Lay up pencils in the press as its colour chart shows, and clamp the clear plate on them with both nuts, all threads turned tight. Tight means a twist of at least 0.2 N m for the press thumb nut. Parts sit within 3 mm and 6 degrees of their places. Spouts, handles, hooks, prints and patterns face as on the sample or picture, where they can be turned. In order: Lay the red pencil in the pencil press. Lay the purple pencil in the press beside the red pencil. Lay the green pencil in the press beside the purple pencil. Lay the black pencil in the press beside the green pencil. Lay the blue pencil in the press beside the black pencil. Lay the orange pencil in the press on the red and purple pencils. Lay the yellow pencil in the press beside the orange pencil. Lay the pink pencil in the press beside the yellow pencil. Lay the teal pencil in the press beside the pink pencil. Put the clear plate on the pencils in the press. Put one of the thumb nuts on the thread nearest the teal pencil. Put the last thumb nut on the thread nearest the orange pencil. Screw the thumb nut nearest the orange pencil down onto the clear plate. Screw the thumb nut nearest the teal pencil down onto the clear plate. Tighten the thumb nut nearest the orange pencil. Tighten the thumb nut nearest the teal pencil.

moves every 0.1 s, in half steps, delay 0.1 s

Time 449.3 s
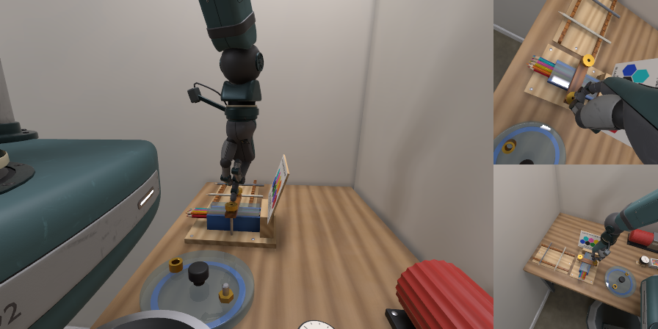C515 R490542363482580443524560576000t532578595i528610622m505540564e471414319

R527500515500380500500
R524500520500380500500
R520500525500380500500
R512500528500380500500
R507500532500380500500
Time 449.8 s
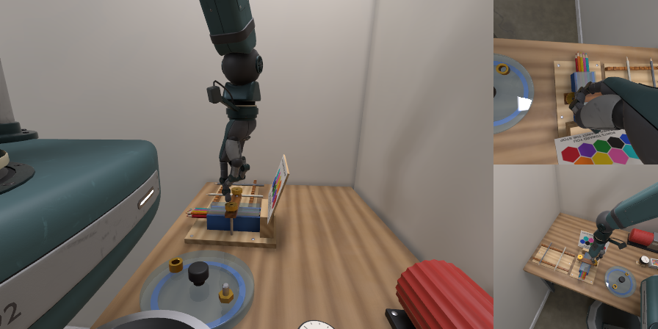C515 R498542368543580458443560556000t532578595i528610622m505540564e471417323

R500500532500382500500
R493500532500382500500
R485500527500380500500
R480500524500380500500
R475500520500380500500
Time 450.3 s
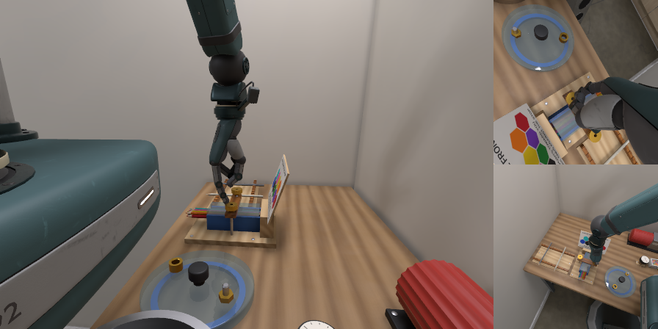C515 R497542379557580518424560476000t532578595i528610622m505540564e468417325

R474500515500388500500
R483500507500430500500
R492500503500474500500
hold
R500500500500500500500
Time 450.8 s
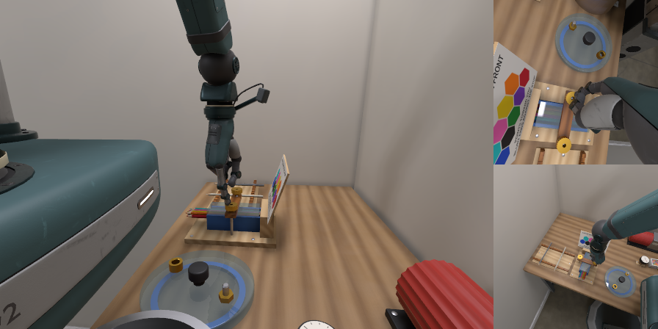C515 R492542383535580549454560435000t532578595i528610622m505540564e466416323

hold
R502508499
R503514498500508500500
R513512494500550500500
R525512490502594499500i501502499
R529510485502616499500
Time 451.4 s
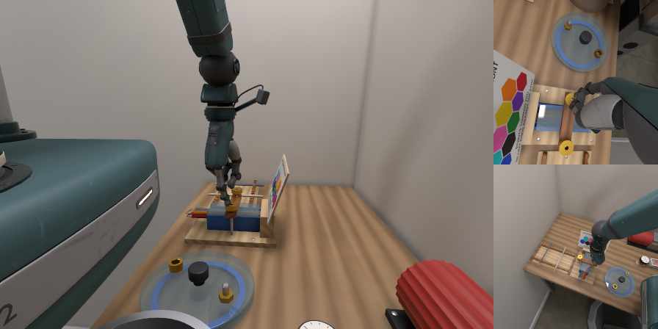C515 R493543381541581543445559441000t532578595i528607623m505540564e467417325

R527510479503622498500i501504498
R522510475503624498500i500505498
R516510470503624498500
R507510468503622498500i499504499
R502510467503622498500
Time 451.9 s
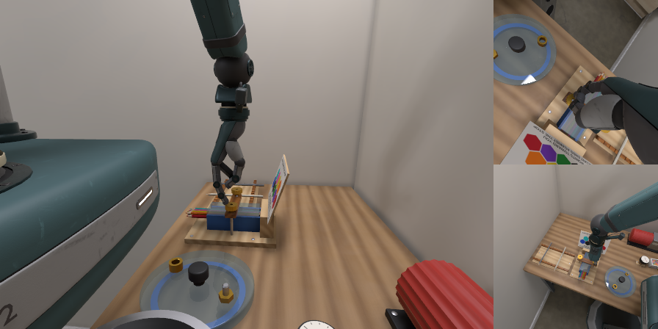C515 R499543373558580483423560520000t532578595i530608622m505540564e470418325

R493512468503624498500i498504499
R487512470502624499500i498505498
R481512472500624500500i497506498
R477512477498624501500i497506498
R473512485498624501500
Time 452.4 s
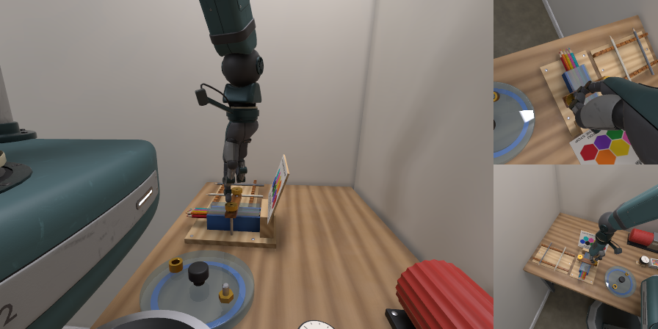C515 R494543365512580442485560579000t532578595i530608622m505540564e472416322

R469512490498624501500
R467510498497624502500i497506498
R467510505495624503500i497507498
R470510513495624503500i497507498
R475510517495624503500
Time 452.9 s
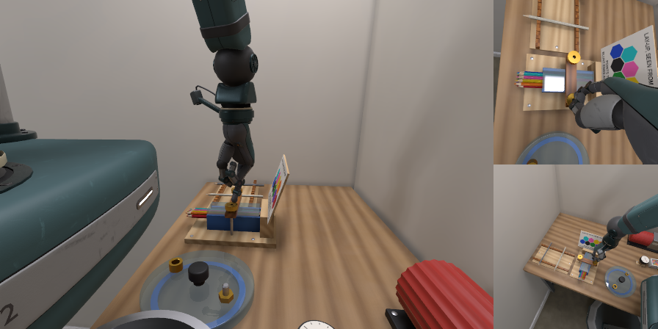C515 R484543365453581465564558550000t532578595i529608622m505540564e470413318

R480512521495624503500i498507497
R484510523495616503500i498508497
R490504514495574503500
R495496503494522502500i498507497
R502494489494462502500i498508496
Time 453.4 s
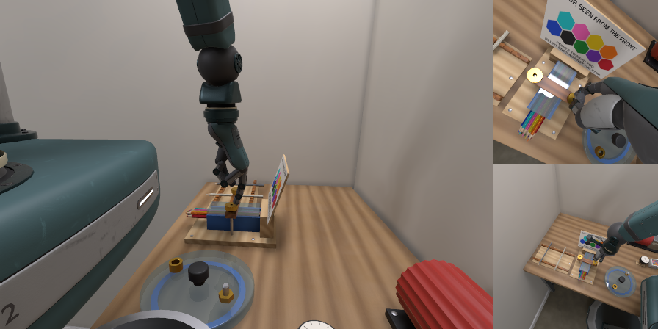C515 R479543373443580520577560477000t532578595i529611622m505540564e467412317

R509492482496416501500i501500499
R515492483498394501500i502495502
R519494489500390500500i502493503
R525494497500390500500
R528496505500388500500
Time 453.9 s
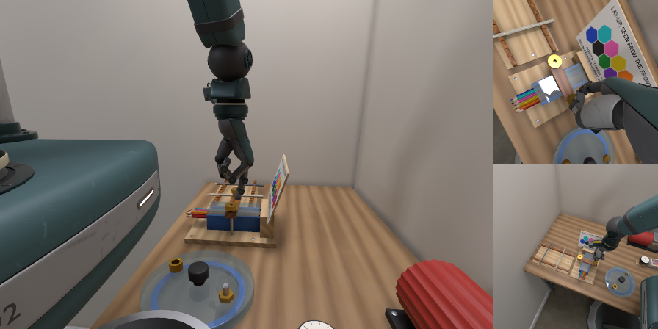C515 R482541368444580478574560530000t532578595i528612621m505540564e469413317

R530496516500388500500
R532496522500388500500
R532498529500388500500
R531498535500388500500
R530498540500390500500
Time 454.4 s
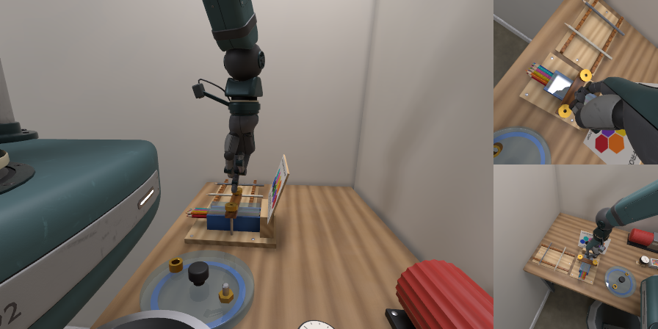C515 R492540371490580441514560579000t532578595i529610622m505540564e472417323

R526500545500390500500
R521500549500388500500
R516500552500388500500
R509502552500390500500
R504502553500390500500
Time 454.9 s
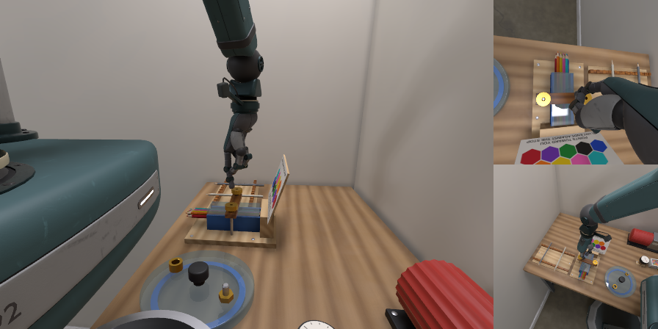C515 R500540384545580460440560553000t532578595i529610622m505540564e472423330

R498502550502388499500
R491502547502388499500
R484504540500390500500
R480504535500390500500
R476504526500388500500
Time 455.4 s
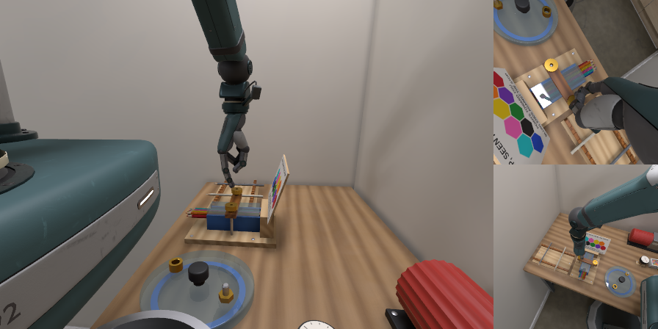C515 R499541399558580517423560477000t532578595i529610622m505540564e469426335

R475504517500396500500
R483502507500434500500
R494500502
R500500500500496500500
hold
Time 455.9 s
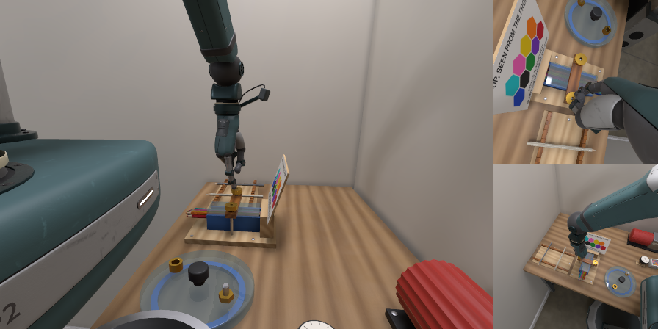C515 R494542405533580550456560433000t532578595i529610622m505540564e467425335

hold
R500508500
R502516499500508500500
R513512494500548500500
R526512492502592499500
R528510488503616498500i499504499
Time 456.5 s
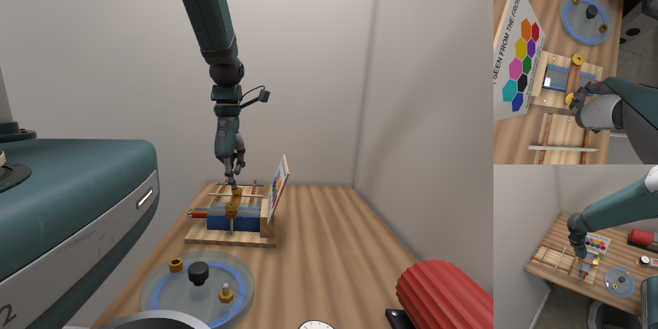C515 R495542403539581544447559439000t532578595i529607623m505540564e468426336

R526510482503620498500i499504498
R522510475503622498500
R517510472503622498500
R509510470503622498500i498504499
R503512469503622498500i498503499
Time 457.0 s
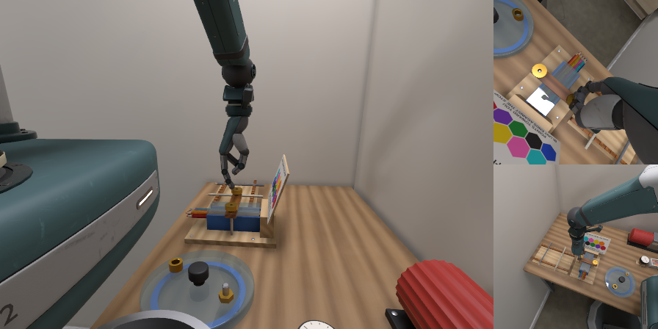C515 R501542396558580486422560516000t532578595i530608621m505540564e471428336

R496512469502622499500i497503499
R491512470502622499500i497504499
R484512472500622500500i497505499
R479512476500622500500
R473512482498622501500
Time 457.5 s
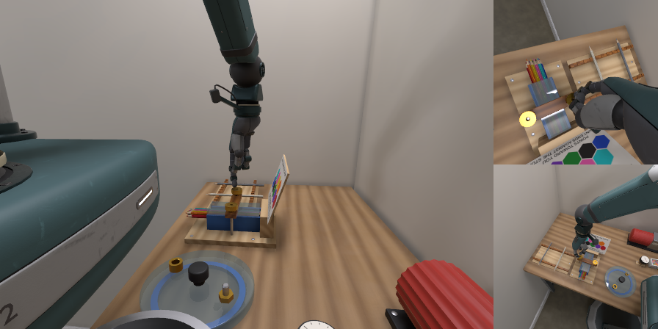C515 R497542387516580443479560577000t532578595i529608622m505540564e473426333

R469512490497622502500
R468510495497622502500i498506498
R468510503497622502500
R470510509495622503500i499507497
R472510516495622503500
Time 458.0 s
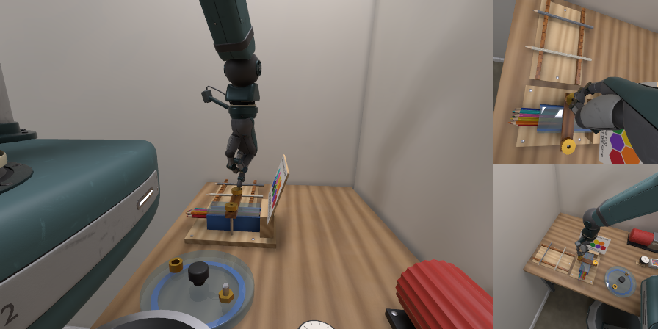C515 R487543386457581461559558556000t532578595i528608622m505540564e471421329

R479510522495622503500
R483510524495622503500i499507497
R489512527495622503500
R496512529495622503500
R503512529495622503500
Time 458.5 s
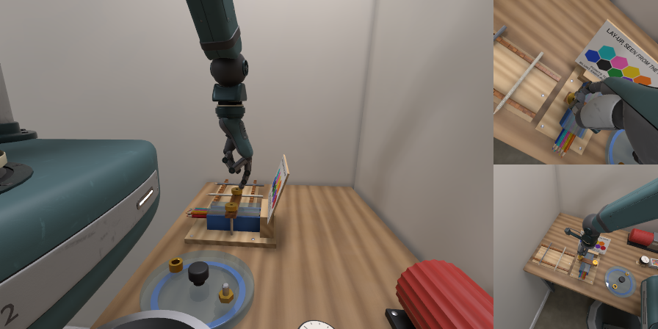C515 R482542395444580522576560474000t532578595i528610621m505540564e468420329

R509512528497622502500
R515512526498622501500i499506498
R519512521498614501500
R512504511500574500500
R502498503500522500500
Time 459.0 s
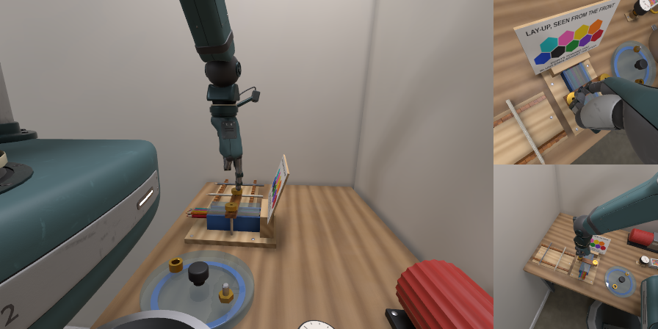C515 R487542404491580559512560421000t532578595i529610621m505540564e467423332

R490496492502458499500
R480496482502408499500i500498500
R480498475500386500500i501495502
R484498472500382500500
R491500470500380500500
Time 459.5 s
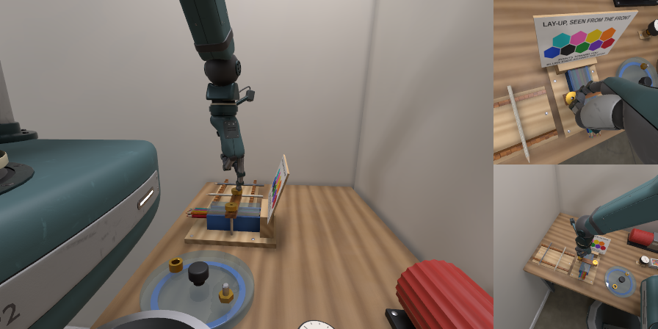C515 R483542401467580550544560433000t532578595i528613620m505540564e467421330

R497500468500380500500
R505500468500380500500i500499500
R510500469500380500500
R518500473500380500500
R523500477500380500500
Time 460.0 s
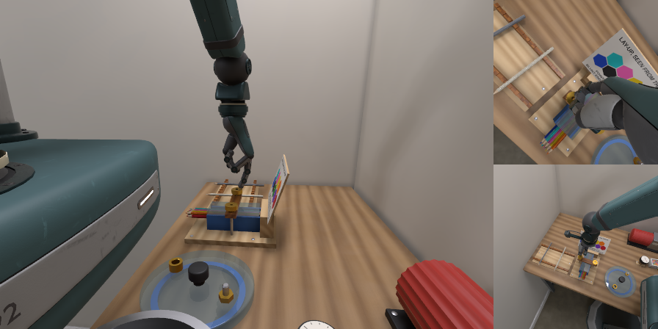C515 R482542390440580494579560508000t532578595i529610621m505540564e469420328

R526500482500380500500
R531500489500380500500
R531500496500380500500
R531500503500380500500
R530500509500380500500
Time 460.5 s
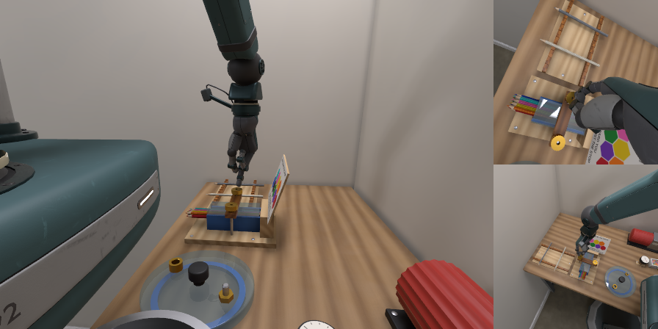C515 R491542385478580444529560574000t532578595i529610621m505540564e473423330

R527500515500382500500
R523500523500380500500
R518500526500380500500
R513500530500380500500
R506500530500380500500
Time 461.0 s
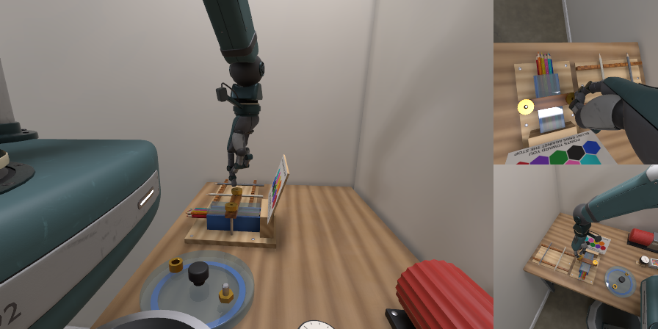C515 R500542390539580455448560560000t532578595i529610621m505540564e473427334

R497500531500380500500
R491500530500380500500
R485500527500382500500
R480500524500382500500
R474500518500380500500
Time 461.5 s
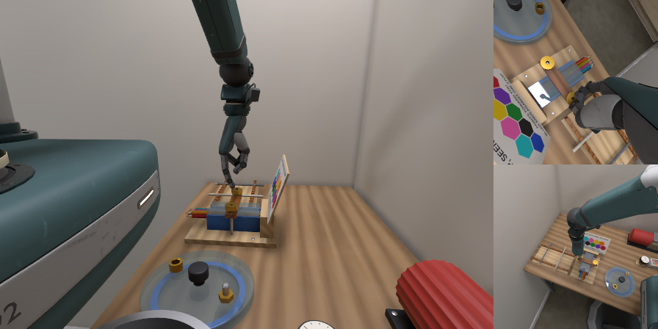C515 R500542400558580514422560481000t532578595i529610621m505540564e470427336

R473500514500388500500
R481500508500428500500
hold
R499500498500496500500
hold
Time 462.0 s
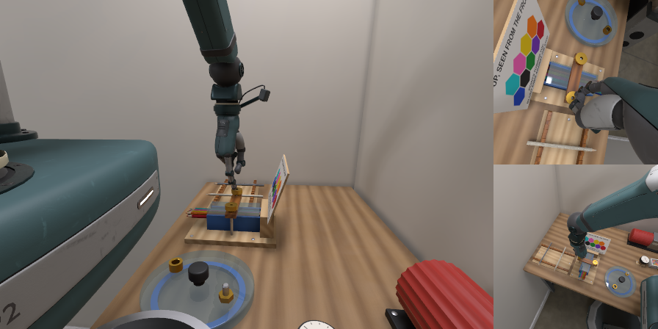C515 R494542405533580550456560433000t532578595i529610621m505540564e467425335

hold
R500508500
R503514501500508500500
R514512495500548500500
R526512492502594499500
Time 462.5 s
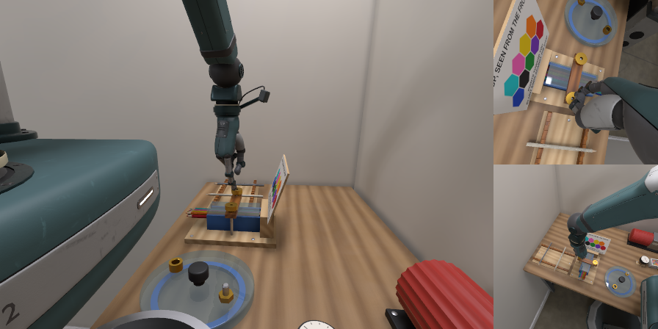C515 R494542404534580549455560434000t532578595i529609622m505540564e467426335

R530510487502616499500
R526510482503620498500
R520510476503620498500i499503499
R517508472503622498500
R510508469503622498500
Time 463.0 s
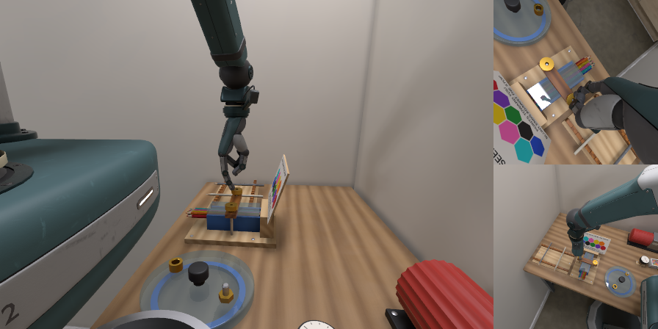C515 R500543398560580499420560498000t532578595i530608622m505540564e470428337

R503508469503622498500i498502500
R496508469502622499500i497502500
R489508469502622499500i497503500
R482510474502622499500
R477510477500622500500i496503499
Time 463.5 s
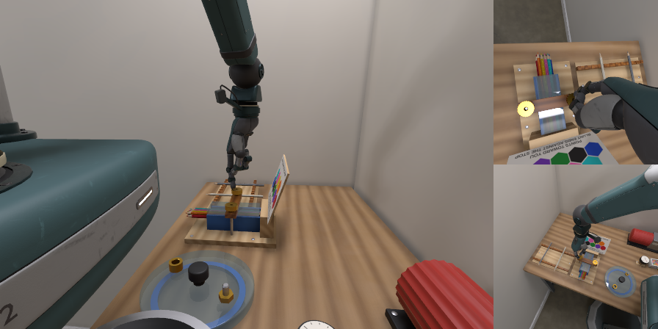C515 R498543388528580447463560571000t532578595i530609622m505540564e473427334

R474510484498622501500
R470508489498620501500i496504498
R469508494497620502500
R470508501497622502500
R471508510497622502500i497503499
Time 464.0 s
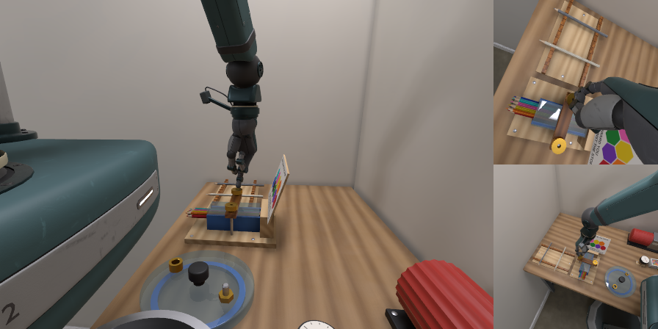C515 R489543385466581452546559567000t532578595i529610621m505540564e472423330

R472508516497622502500
R477508520497622502500i497503499
R483508524495622503500
R489508527495622503500
R496508529497622502500
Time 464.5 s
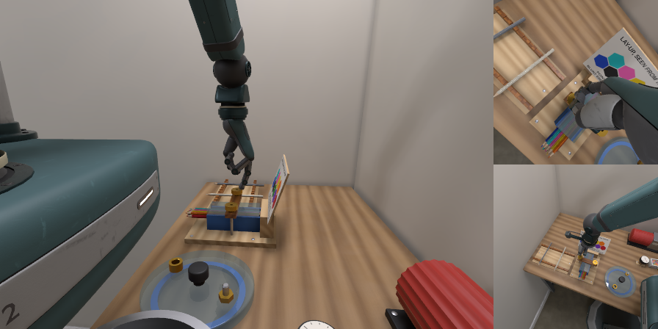C515 R482543393441580509580560491000t532578595i529610621m505540564e469420329

R503508529497622502500
R509510528497622502500
R514510524497622502500
R516508520498614501500
R512502514500574500500
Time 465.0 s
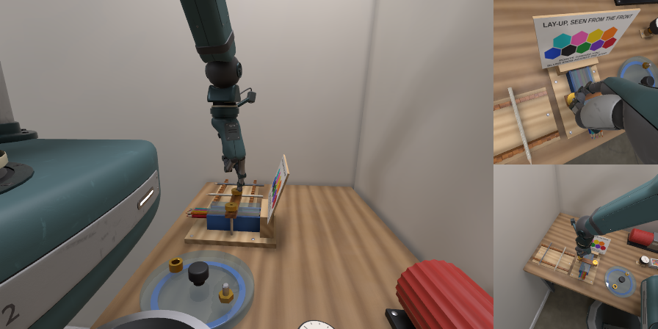C515 R486543402479580557527560425000t532578595i529610621m505540564e467422332

R502494503500522500500
R488494493500458500500
R480496485502410499500i500499500
R480498475502386499500i502498501
R485498471500380500500i503498501
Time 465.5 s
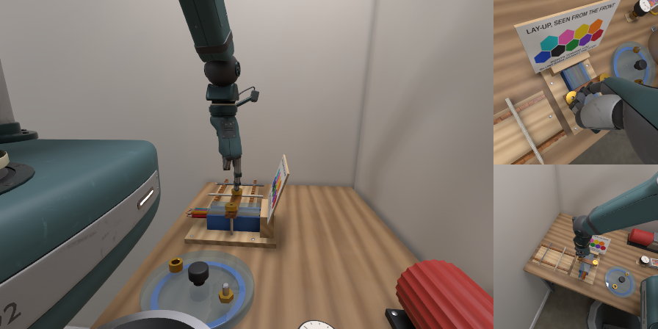C515 R485542403479580556528560425000t532578595i526612621m505540564e466422331

R490500468500380500500
R497500468500380500500
R505500468500380500500
R510500469500380500500
R518500473500380500500
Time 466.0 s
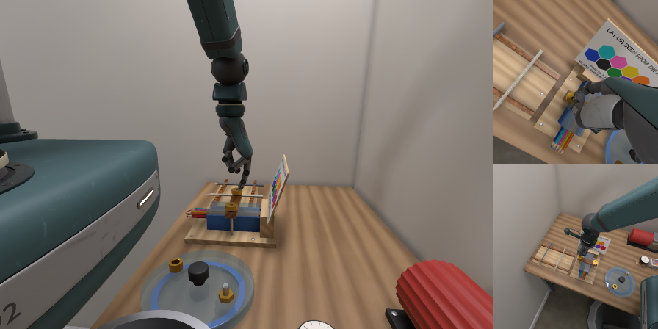C515 R482542393440580507579560490000t532578595i529610622m505540564e469420328

R523500477500380500500
R526500482500380500500
R531500489500380500500
R531500496500380500500
R531500503500380500500
